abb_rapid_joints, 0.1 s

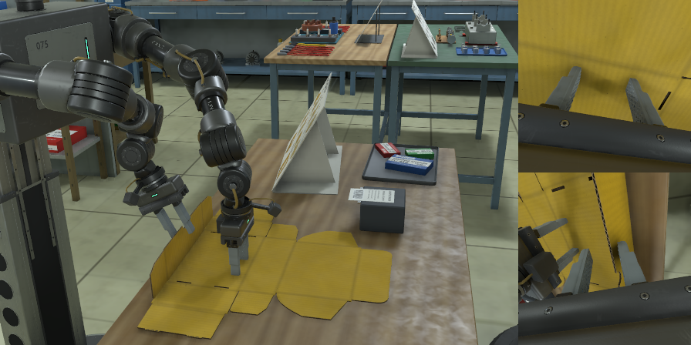R joints 90 2 -120 116 -68 -39 101, 453 -44 88, 43 9 -90, -88 -20 -44, 34. L joints 81 -14 -125 45 -59 16 -11, 580 -7 16, 1 0 -100, 21 -98 0, 60. Torso joints 793. Base. Camera 1185 -1060 726, -43 82 -37, 89 45 -3
T_ROB_R: MoveAbsJ [89.9,1.7,-120.3,116.5,-67.6,-38.8,101.3], vmax, fine, tool0;
T_ROB_R: g_MoveTo 34.4;
T_ROB_L: MoveAbsJ [80.8,-14.3,-125.5,44.7,-59.3,15.7,-11.3], vmax, fine, tool0;
T_ROB_L: g_MoveTo 60.0;
Set_torso [792.7];
Set_base [0.0,0.0,0.0];

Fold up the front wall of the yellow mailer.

T_ROB_R: MoveAbsJ [88.3,2.8,-120.3,111.2,-63.8,-41.0,94.2], vmax, fine, tool0;
T_ROB_R: g_MoveTo 24.4;
T_ROB_L: MoveAbsJ [80.1,-14.7,-126.1,43.6,-58.9,16.1,-11.7], vmax, fine, tool0;
T_ROB_L: g_MoveTo 60.1;
